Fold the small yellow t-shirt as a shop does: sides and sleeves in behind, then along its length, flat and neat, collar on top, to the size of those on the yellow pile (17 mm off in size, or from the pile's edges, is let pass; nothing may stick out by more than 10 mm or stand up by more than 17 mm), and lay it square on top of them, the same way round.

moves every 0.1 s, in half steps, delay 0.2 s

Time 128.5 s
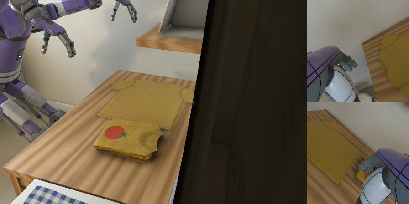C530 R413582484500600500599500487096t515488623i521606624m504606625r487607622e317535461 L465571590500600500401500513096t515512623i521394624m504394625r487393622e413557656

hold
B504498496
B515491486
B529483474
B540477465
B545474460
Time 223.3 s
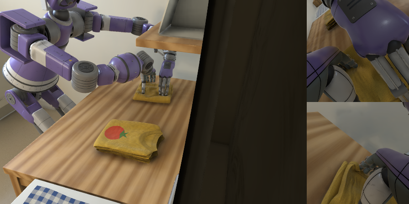C530 R497645545503599511521489597096t515484621i521606624m504606625r487606622e441599464 L520645540502600507522493597096t515512623i521397625m504389624r488392621e484586618

R500502506t500508502 L501502508i500500499m500507501
R500502506498500501500t500507502 L501502508501500502500i500499499
R502502508t500506501 L502502508i500498499
R502502508 L502502508500500500500i500497499
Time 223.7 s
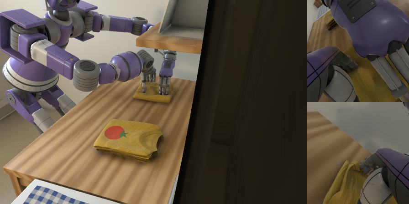C530 R498645547502600509522491597096t515492624i521606624m504606625r487606622e442598466 L520644541501600506522494597096t515512623i521398625m504395626r488393622e484586619

R502502506500500500500 L502502508m500502500
R500502506t500502500 L502502506500500500500i500501500m500501500
R502502508498500501500t501501500 L502502506i500502501
R502502508t501500500 L502502506500500500500i500504501
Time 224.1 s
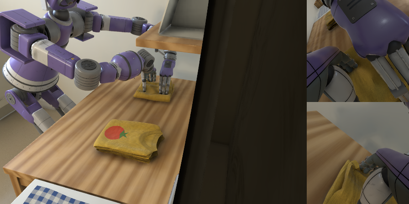C530 R498645548502600509522491597096t515494624i521606624m504606625r487606622e443598467 L520645543501600506522494597096t515512623i521396624m504396625r488393622e483586620

R502500508t501499499 L502502508i500505501m499500500
R502500506t501498499 L502500508i500505501m500499500
R502500506500500500500 L502500506500500500500i500505501
Li500506502
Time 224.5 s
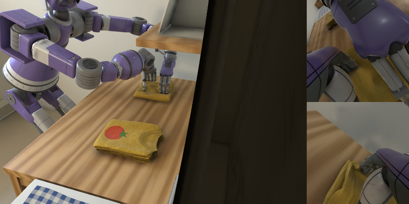C530 R498645549502600508522492597096t516493623i521606624m504606625r487606622e444598469 L520645544501600505522495597096t515512623i521400625m504395625r488393621e483586621

Rt500501500 L501502502
Rt500502501 Li500505501
Lm500499500
hold
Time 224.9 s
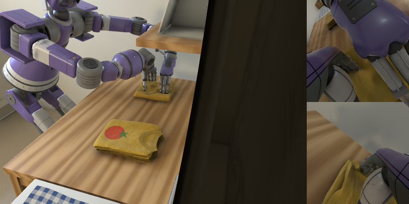C530 R498645550502600507522493597096t516491623i521606624m504606625r487606622e444598469 L520645545501600505522495597096t515512623i521405627m504395625r488393621e483586621

R500502500 Li500501500
Rt500501500 Li500502501
hold
Rt500500499 Li500502501m500499500
hold
Rt501501500 Li499500500
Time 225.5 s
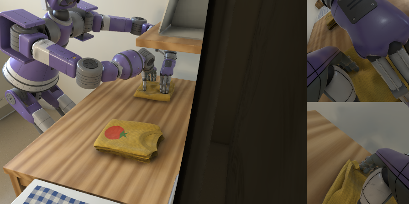C530 R498645550502600507522493597096t516492623i521606624m504606625r487606622e444598469 L520645545501600505522495597096t515512623i521405627m504394625r488393621e483586621

Li500499499
Li500498499
Li500498499
Lm500499500
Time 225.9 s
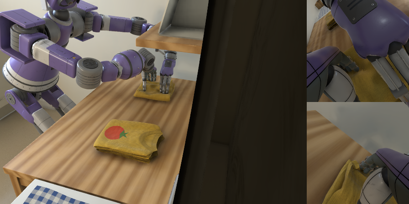C530 R498645550502600507522492597096t516491622i521606624m504606625r487606622e444598469 L520645545501600505522495597096t515512623i521404626m504394625r488393621e483586621

hold
Rt500501501
hold
Li500501500
hold
Rt500501499 Li500501501
Rt500500499 Li500502501
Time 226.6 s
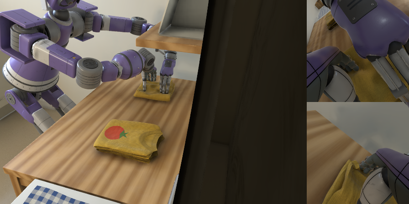C530 R498645550502600507522493597096t516492623i521606624m504606625r487606622e444598469 L520645545501600505522495597096t515512623i521404626m504393625r488393621e483586621

hold
Rt500501501 Li500501500
hold
Li500499500
hold
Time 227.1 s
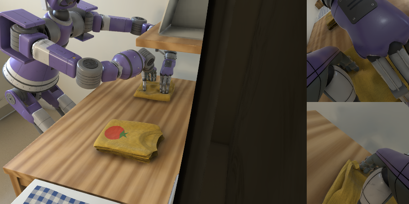C530 R498645550502600507522493597096t516491623i521606624m504606625r487606622e444598469 L520645545501600505522495597096t515512623i521405627m504393625r488393621e483586621

Rt500502501i500499501 Lt500499500m500501500r500501500
R500498500t499512502i500489501m500494500r500494500 L500498500t500494502i500504500m500506500r500506500
R500492500t499517501i500483501m500488500r500489500 L500494500500500500500t500489501i500507499m500512500r500512500
R500484500498500501500t499514501m500488500r500488500 L500486500t500484501m500512500r500512500e501488502
R501476502t500509500i500489500m500488500r500489500 L503478501498500501500t500488500i500506499m500512500r500512500e499486504
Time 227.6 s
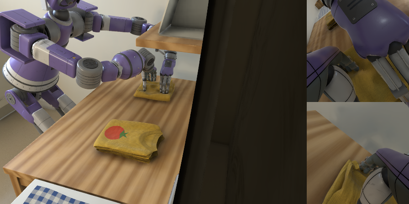C530 R498645550502600507522493597090t515496624i521599625m504603625r487603622e444597469 L520644545501600505522495597093t515510624i521406627m504396625r488397622e483586622

R501472502498500501500m500488500r500488500 L503474501t500490500i500501499m500512500r500511500e499488504
R500474500498500501500t501507500i500494501m500498500r500492500 L502476499498500501500t500495500i500503500m500505500r500505500
R497474499498500501500t501523497i500487499m500496499r500493500 L504476499t500496500i500503500m500505500r500505500
R490476495496500501500t500499500i500499500m500497500r500499500 L506478500498500501500t500492500i500505500m500501500r500505500
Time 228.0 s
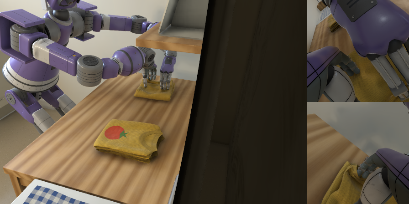C530 R498640550501600506522494597063t515508625i521585625m504587625r487588622e445594469 L521640545501600504522496598067t515494625i521412625m504412625r488412622e483584622

R481476487t500505499i500495499m500493499r500495500e496478480 L514476498t501478498i500511499m500506499
R474478479498500501500t499488500i500507500m500498500r500501500e490478470 L520476496498500501500t500496500i500502500m500502500r499500500
R466478473498500501500t500493500 L525476492498500501500t500506500i500498500
R461478470496500501500 L527478493r500498500
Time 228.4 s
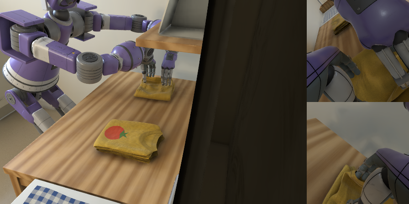C530 R495634548501600504522496598050t515516624i521579625m504583625r487583622e444590465 L523634545501600502522498598047t516480624i521421625m504416625r488417622e483582621

R459478469 L529478493498500501500
R459478469498500501500t500499500 L531478492
R459480471498500501500 L529480493
R464484474 L523484495
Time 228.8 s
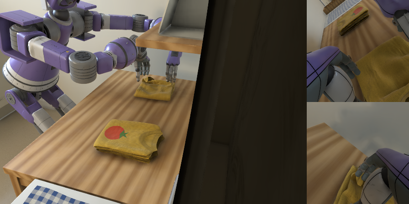C530 R487629541501600502522498598060t515509624i521584625m504584625r487585622e440587456 L529629543500600501522499598059t515490625i521416625m504416625r488415622e486581616

R472488479499500503500 L519490494
R481492485 L513492496
R489496493 L508496498
L504498501
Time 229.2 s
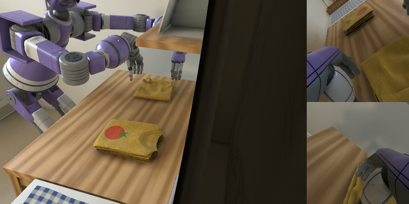C530 R480626536500600501522499598060t515509624i521584625m504584625r487585622e436586450 L534626542500600501522499598059t515491624i521416625m504416625r488415622e487580611

hold
R500502500 L500500500498500501500
hold
Rt500501500i500499500 Lt500498500m500501500r500501500
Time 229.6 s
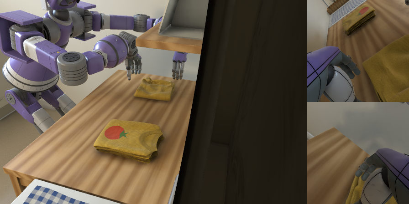C530 R479626535500600501522499598060t515509624i521584625m504584625r487585622e435586450 L535626542500600501522499598059t515491624i521416625m504416625r488415622e487580611

R503500501t500507500i500493500m500494500r500494500 L498500501t500493500i500506500m500506500r500506500
R508502504t500512500i500488500m500488500r500488500 L494502500502500499500t500487500i500512500m500512500r500512500
R513506508504500499500t500512500i500488500r500488500 L485506499t500488500i500512500m500512500r500512500
R521512512506500498500t500511500i500490500m500489500r500489500 L479510498502500499500t500489500i500511500m500511500r500511500
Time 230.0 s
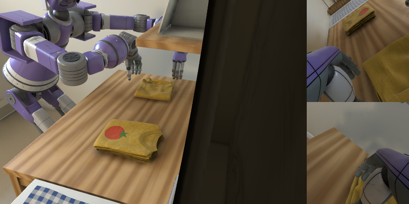C530 R480626536500600501522499598049t515515624i521578625m504579625r487580622e436586450 L534626541500600500522500598048t515485625i521422625m504422625r488421622e487580611

R526514517508500498500t500504499i500498500m500499500r500494500 L472514497504500499500t500496499i500503499m500502499
R530516520508500498500t501515496i500491498m500496499r500496500 L467516496t501483496i500510498m500505499e493498519
R531520519510500497500t500501500i500498500m500498500 L465518496504500499500t500499500i500501500m500501500
R534520521510500497500t500506499i500495499m500497500 L465518496t500493499i500505500m500503500
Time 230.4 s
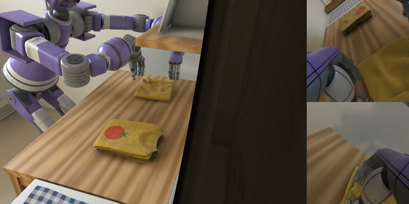C530 R485629539501600506522494597030t515526623i521569625m504571625r487569622e438589454 L528629541501600503522497598027t515473624i521432625m504430625r488431622e486580615

R531520519508500498500t501515496i499491498m500494499 L466520498504500501500t501486496i500509498m500506499
R529520518508500498500t500501500i500499500m500499500 L470520499t500504501i500498500m500500501
R523520514506500498500t501507498i500496499m500497499e507512515 L476520497502500499500m500499501
R516520510504500499500t499488503i501507502m500502501 L483518499t499513503
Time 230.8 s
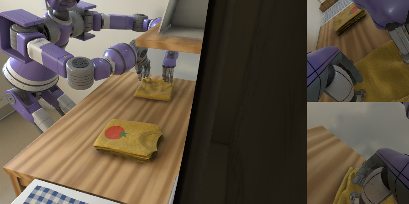C530 R492633544502599512521488597010t516538621i520560623m504566624r487569622e440594459 L521633540501600505522495597009t516461621i521440624m504436624r488431622e484581619

R510518505 L487518500
R505518503502500499500m500502501 L494518500
R503520501 L498520501
R503522501 L498520501
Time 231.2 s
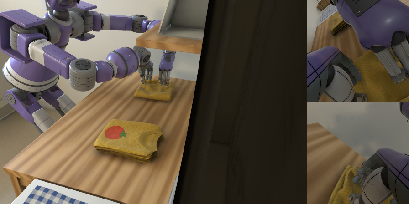C530 R494637545503599514521485597025t515528624i521567625m504567625r487569622e440596461 L518637540501600506521494597027t515474624i521432625m504433626r488431622e484583620

R503522501 L498520501
R503522501 L498522501
R502518499 L500520500e501500497
R502516499 L500516500
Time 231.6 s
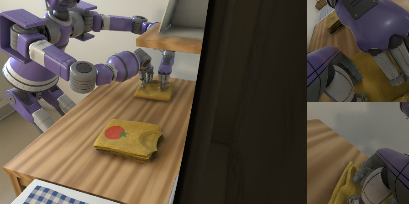C530 R495642546503599515521485597026t515526624i521567625m504568625r487569622e440599462 L518642540501600506522494597027t515474624i521432625m504433626r488431622e483585620

R500512500 L500512500
R500510500 L498510501
L500506500m500499500
Rt500499501
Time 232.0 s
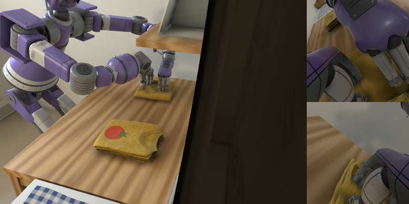C530 R495645546503599515521485597026t515527624i521567625m504568625r487569622e439601462 L518644540501600506522494597027t515474624i521432625m504433626r488431622e484585620

Lm500499500
Rt500498501
Li501500501
R501504502t500492500i500505500m500505500r500505500 Lt500505500i501494501m500492500r500495500
R501504504498500501500t499485500i500511500m500511500r500510500 L501500504t500511500i501487501m500485500r500489500
R502504506496500501500t499478499i500516500m500516500r500512500 L502500506t500516500i500479499m500477499r500484500
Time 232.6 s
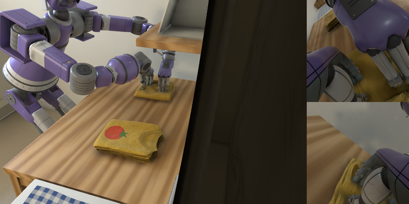C530 R495645546503599514521485597026t515527624i521567625m504568625r487569622e440601462 L518645540501600506522494597027t515474624i521432625m504433625r488431622e484585620

R502502506494500502500t500471498i500518500m500518500r500514500 L502502506498500501500t500519500i500474498m500473498r500482500
R502504506t500467497i500518500m500518500r500517500 L502502506t500519500i500472496m500471496r500482500
R502504506496500501500t501466494i500518500m500518500r500518499 L502502508t500518500i500472495m500471496r500485500
R502504506t501470491i500516499m500518500r500520500 L501500508t500518498i499478494m500473495r500487500
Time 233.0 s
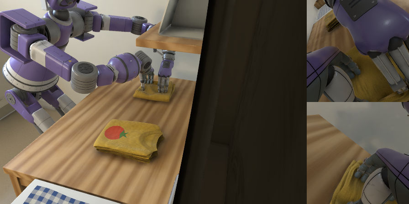C530 R495645547502599511521488597066t515505624i522586625m504586625r487583622e441600464 L518645542501600505522495598069t515492625i521408625m504408624r488413622e483586621

R502504506497500499500i499511499 L502500508498500501500t500516497i499498500m500482496r500491500
R500502506t501490494r500508500 L502500506i500507503m500495500r500492500
R500500506498500501500t500499499 L502500506t500503499i500509504m500511505
R502500506t501505502i500501500 L502500506t500498500i500505502m500516506
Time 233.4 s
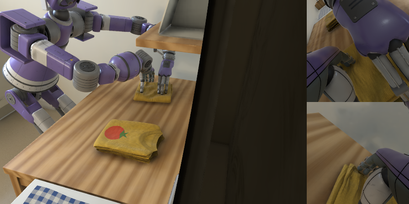C530 R496645548502600509521491597096t516472616i521605624m504606625r487606622e442599466 L519645543501600504522496598096t515513623i521387621m504377619r488397622e482586622

R502500508498500501500t501512507 L502502506t500497501
R502500508t501514507 L500500506m500508502
R501500508t501514506 L501500508498500501500
R500500506t498511504 L502500508m500504501
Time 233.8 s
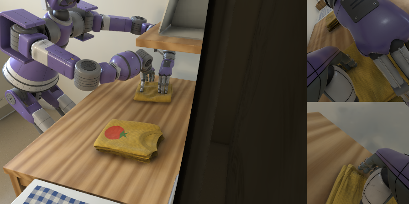C530 R496645550502600508521492597096t517478619i521605624m504606625r487607622e443598468 L519645544501600504522496598096t515513623i521394624m504391624r488393622e482586623

R502500506498500501500t498509503 L502502508m500503501
R502502508t497508502 L502502506
R502502508 L502500506
R502502506500500500500 L502500506
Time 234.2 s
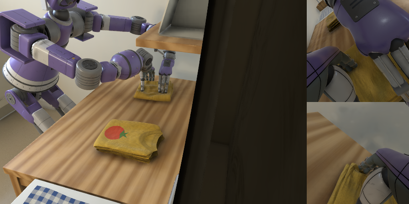C530 R496645551501600507521493597096t516488623i521606624m504606625r487607622e444598469 L519645546501600503522497598096t515512623i521394624m504394625r488393622e481586624

R502502506t499503501 L502500506
R501502508500500500500t500502501 L502502508
R501502508t500501500e504492505 L502502508
R502502508500500500500e504492505 L502500506
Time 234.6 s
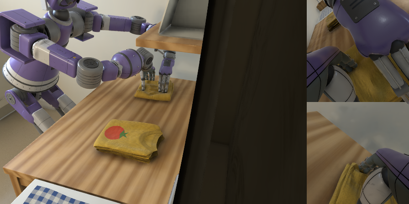C530 R496645552501600506522494597096t514490623i521606624m504606625r487607622e445598470 L519645547501600503522497598096t515512623i521394624m504395626r488393622e481586625

R502502506 L502500506m500500501
R502502506500500500500t501501500 L500502506m501500500
R502500508 L500500506m501500500
R502500508 L502500506498500501500m500501500
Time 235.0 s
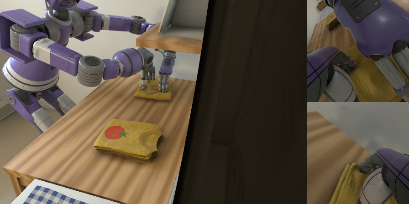C530 R497645554501600505522495597096t514489623i521606624m504606625r487607622e445596472 L520645548501600503522497598096t515512623i521394624m504394626r488393622e481586625

R502502506t501502501 L502502506
R501502504500500500500t501503501 L502502506
R501502502498500501500 L501502504498500501500
R501502502496500501500 L501502502496500501500
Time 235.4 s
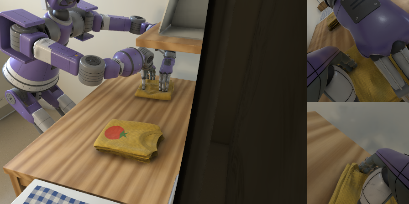C530 R497646555501600505522495598096t515488623i521606624m504606625r487607622e446596473 L520645550500600502522498598096t515512623i521394624m504394626r488393622e480586626

R501504502496500501500t500503500 L500502500496500501500m500500499
L500502500496500501500
R500502500498500501500
L500502500
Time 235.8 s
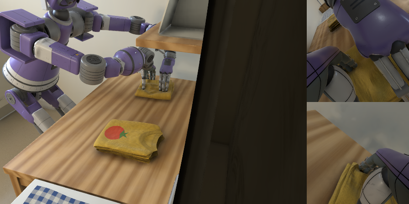C530 R497646555500600502522498598096t516490623i521606624m504606625r487607622e447596474 L520645550500600499522501598096t515512623i521394624m504394625r488393622e480587627

hold
L500502500m500500501
hold
hold
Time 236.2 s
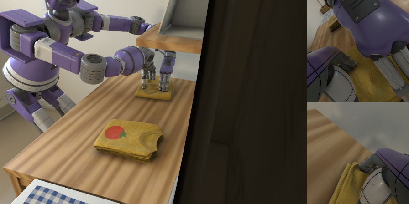C530 R497646555500600501522499598096t516491623i521606624m504606625r487607622e447595474 L520645550499600498522502598096t515512623i521394624m504394626r488393622e480587627

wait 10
Rt501502500
hold
Lm500501499
hold
hold
hold
hold
Lm500500501
Rt500501501
hold
hold
Rt500501500
Rt499510503i500493501m500497500r500498500 L500500500t500493501i500507501m500503500r500503500
R500496500t499514502i500488501m500492500r500492500 L500494500t500491501i500510501m500508500r500508500
R500488500502502499500t499517501i500485501m500488500r500489500 L500488500t500491501m500512500r500511500
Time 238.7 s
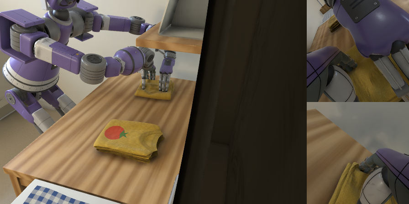C530 R497646555500600501522499598096t516491623i521606624m504606625r487606622e447595474 L520645550499600498522502598096t515512623i521394624m504394625r488393622e480587627

R500480500502504499500t500511500i500487500m500488500r500489500 L501480502502500499500t500497501i500502501m500501500
R500472500502506499500t500508499i500488500m500488500r500489500 L500472500t500482501i500510501m500503500r500507500
R497468499502506499500i500489500m500488500r500489500 L500472500502500499500t501469499i500518501m500506500r500505500
R497472497502508499500t500505500i500495500m500488500r500489500 L501476502t502465497i500521500m500510500
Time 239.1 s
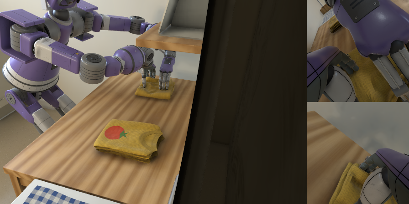C530 R497643555500600502524498597069t515507625i521589625m504593625r487594622e447593473 L520642550500600499522501598086t515503625i521403625m504401625r488404622e480585627

R496474495500510500500t500505500i500496500m500495500r500495500 L503480503t500512499i500493499m500502500r500498500
R495476491500512500500m500495500r500495500 L502484508i500486499
R492478482500514500500t501512499i500492500r500493500 L502488514m500497500
R489478472500516500500t500501500i500499500m500498500r500498500 L504488518
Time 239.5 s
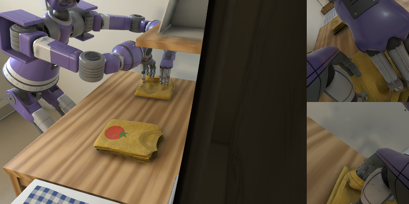C530 R496637554501600503530497595054t515513624i521581625m504582625r487583622e446590470 L520637550500600500522500598056t516483625i521415626m504408625r488407622e480584628

R485478467498520501500t500507500i500495500m500497500r500495500e485476461 L505490522
R483480461498524501500t500495500i500503500m500499500r500501500e482474457 L506490525
R481480454498524501500m500501500 L508490531
R480480450499526503500t500495500m500501500 L508490533
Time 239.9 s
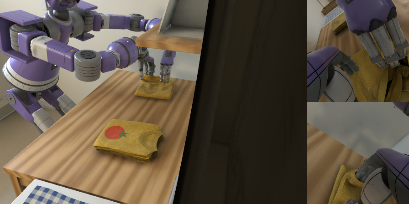C530 R494632548501600502543498590044t515519624i521576625m504579625r487578622e443586461 L521635555500600500522500598080t515501625i521406625m504406625r488405622e478583630

R478478446499528503500 L508492533
R478480444498528501500 L507492536
R477482442498530501500 L507494536e494488513
R479482442501530502500 L509494535
